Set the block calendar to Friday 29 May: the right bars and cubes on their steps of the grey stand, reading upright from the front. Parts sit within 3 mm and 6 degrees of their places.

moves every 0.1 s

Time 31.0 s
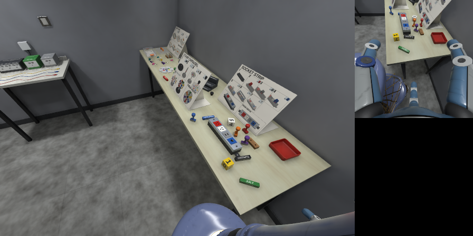C543 R603614272493549587593534489142t500418647i571541647m429541647e551533250

hold
R500498500
R500493500e500493500
R500486500e501485500
R500479500e500479500
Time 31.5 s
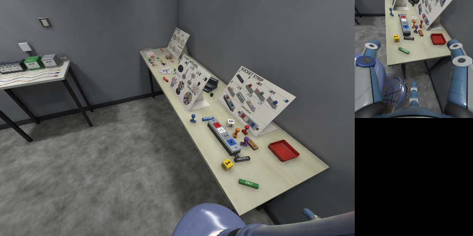C543 R603614272493549587593534489142t500418647i571541647m429541647e551534250

R500474500e497478501
R500474500e497478501
R500476500e499479500
R500478500e500479500
R500479500e500479500
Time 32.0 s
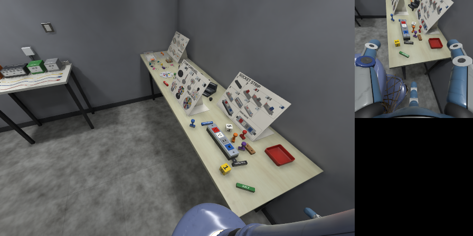C543 R603612272493549587593534489142t500418647i571541647m429541647e550533250

R500480501e501479500
R500480500e501479500
R500479500e501479500
R500480500e501479500
R500479500e500479500
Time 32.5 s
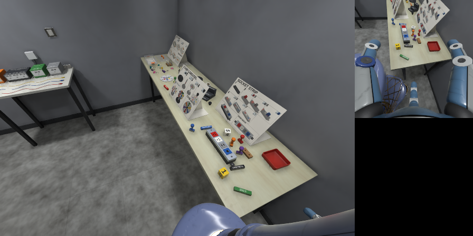C543 R603612272493549587593534489142t500418647i571541647m429541647e550533250

R500480500e501479499
R500484500e504479499
R500491500e504486499
hold
hold
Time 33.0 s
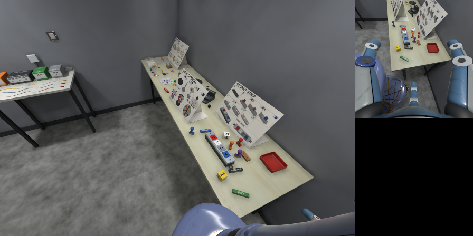C543 R603614272493549587593534489142t500418647i571541647m429541647e552533250

hold
hold
hold
B500502497
B501507493
B501512488
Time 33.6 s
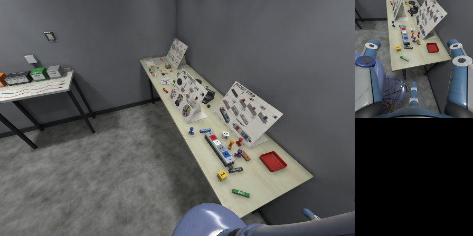C543 R602614272493549587593534489142t500418647i571541647m429541647e552533250

B502517482
B503522477
B503526472
B504531467
B505535462
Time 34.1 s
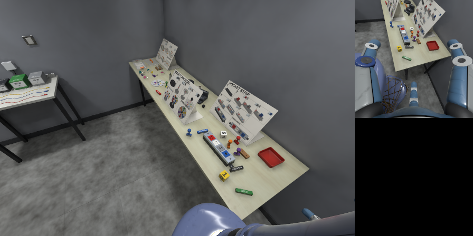C543 R602614272493549587593534489142t500418647i571541647m429541647e553533250

B505539458
B506543455
B507547451
B507549448
B507551445
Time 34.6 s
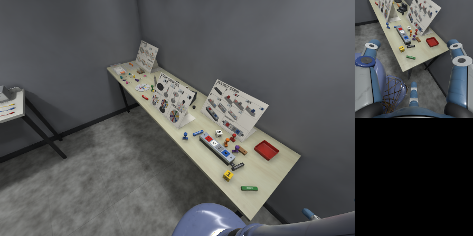C543 R603614272493549587593534489142t500418647i571541647m429541647e554533250

B508554442
B509556441
B509558439
B509558438
B509558438
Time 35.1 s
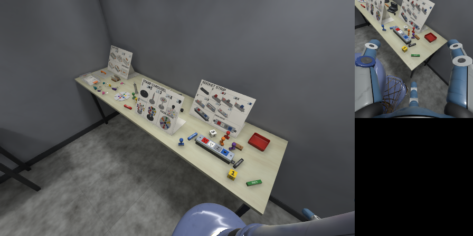C543 R603614272493549587593534489142t500418647i571541647m429541647e552533250

B509559437
B509558438
B509557439
B508556440
B508555442
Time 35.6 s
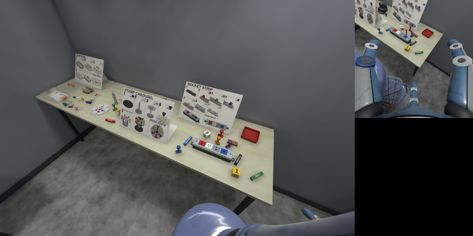C543 R603614272493549587593534489142t500418647i571541647m429541647e554533250

B508553444
B508550447
B507547450
B506543454
B505540457
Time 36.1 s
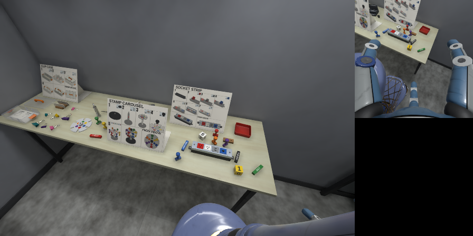C543 R603614272493549587593534489142t500418647i571541647m429541647e554533250

B505536461
B504533466
B503528471
B503523475
B502518480
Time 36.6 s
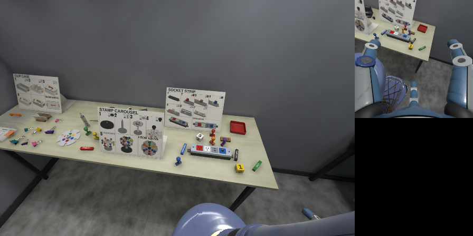C543 R603614272493549587593534489142t500418647i571541647m429541647e552533250

B501513486
B501509491
hold
hold
hold
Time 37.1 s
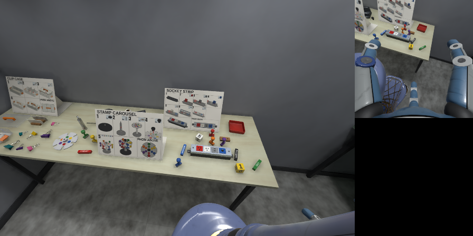C543 R603614272493549587593534489142t500418647i571541647m429541647e551533250

hold
hold
hold
hold
Rt500500499i497498500m503498500
Rt500517505i485491505m515491505
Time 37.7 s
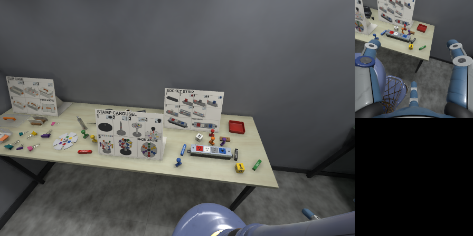C543 R603614272493549587593534489142t500419646i569539647m431539647e551533250

Rt500525507i484491505m516491505
Rt500525506i485492504m515492504
Rt500528502i491495501m509495501
Rt500532498i494496500m506496500
Rt500532494i495497499m505497499
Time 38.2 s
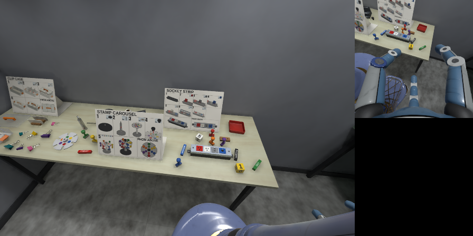C543 R603614272493549587593534489089t500460653i551529651m449529651e551533250

Rt500531490i495497499m505497499
Rt500529487i495497499m505497499
Rt500527484i494497499m506497499
Rt500524481i495497499m505497499
Rt500521480i495497498m505497498
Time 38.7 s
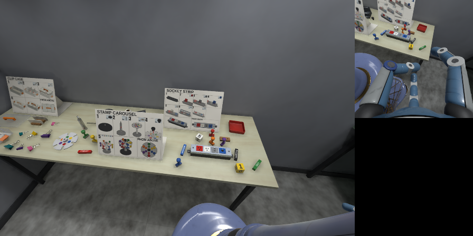C543 R603614272493549587593534489055t500510629i542524650m458524650e551533250

R500501501498499499500t500517483i495497498m505497498
R502505507490492496500t500514485i495497498m505497498
R504510513482485492500t500510483i496498498m504498498
R505513518478482490500t500505491
R505514520477481488500t500501495
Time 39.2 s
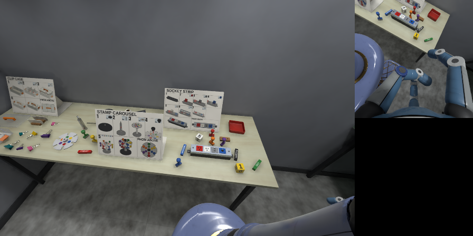C543 R604619277482571569598522502058t500528606i536521647m464521647e548533252

R505515522477480486500t500499497
R505515523479480485500
R505516526480480485500t500500496
R504517528482480483500t500500496
R503519531484478482500t500500496
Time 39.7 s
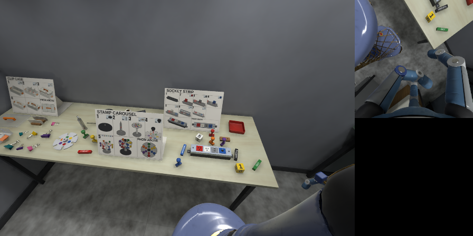C543 R607629289487594531593501536057t500527601i536521647m464521647e544532255

R502520532486477481500
R500521535488477481500
R499522537490477480500
R497524539493476480500t500500501
R495526541496475481500
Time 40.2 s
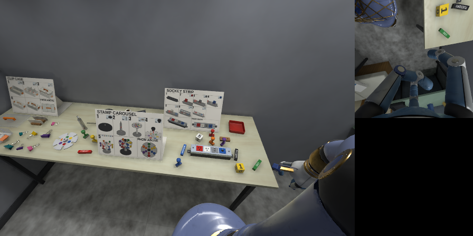C543 R607641308512599512566483573057t500527599i536521647m464521647e546533259

R494529544500473481500t500501502
R493532547504473483500t500501502
R492534548509474486500t500501502
R491537548512475490500
R489542544516476496500
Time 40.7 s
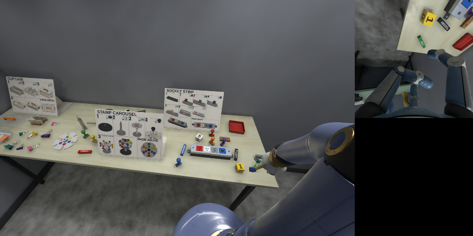C543 R605656332527592530523464590058t500529602i536521647m464521647e559536271

R487546536518478503500
R482545517516482508500e548525526
R476541500513487511500e545526518
R479534495508492509500
R490525498
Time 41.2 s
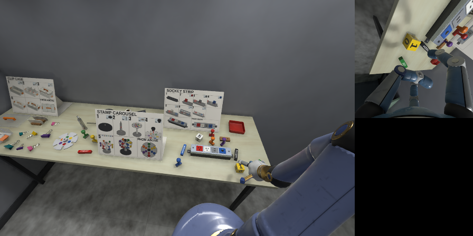C543 R593678342503582557503443582058t500529602i536521647m464521647e580548284

R497516500501499502500
hold
hold
R501500499
hold
